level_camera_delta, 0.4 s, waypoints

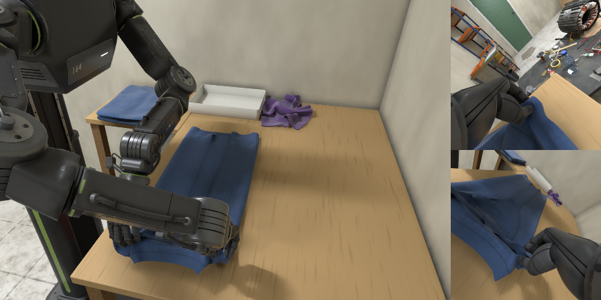R -20 550 456, -1 100 -5, 24 5 97, 0, tips 14 37 102, 17 50 105, 4 50 105, -11 45 102, -23 46 92. L -220 550 501, 0 100 -4, 24 4 97, 0, tips 15 -39 101, 18 -52 106, 4 -50 105, -11 -45 102, -23 -46 91. Base. Camera 612, 0 54 84, 100 0 0

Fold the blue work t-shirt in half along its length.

R505476524495500502499t504530480i499477489m500489495r500499500l500499500 L504476524494500502500t504471479i498525488m500511495r500501500l500500500 B500500500
